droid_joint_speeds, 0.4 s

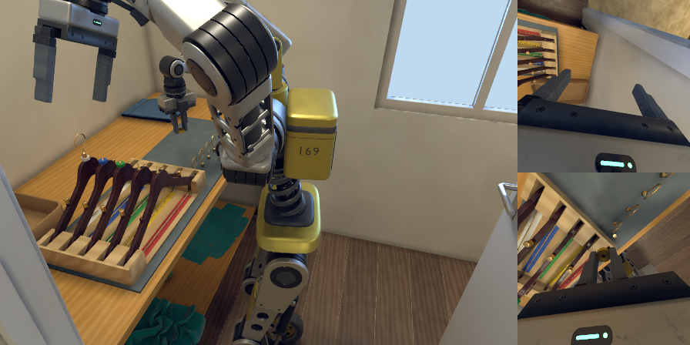R joints 88 72 -87 126 90 -92 -82, 348 -279 600, 0 -1 -100, -69 -72 1, 22. L joints 5 142 39 101 129 -110 22, 301 305 957, 19 35 -92, 12 92 38, 110. Torso joints 470. Base. Camera -26 798 1166, 8 -83 -56, -99 -10 0

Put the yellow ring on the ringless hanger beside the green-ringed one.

[0.21, -0.93, 0.07, -0.26, 0.22, -0.14, -0.08, 1.00, 0.00, 0.00, 0.00, 0.00, 0.00, 0.00, 0.00, 0.00, -0.001, 0.000, 0.000, 0.000]
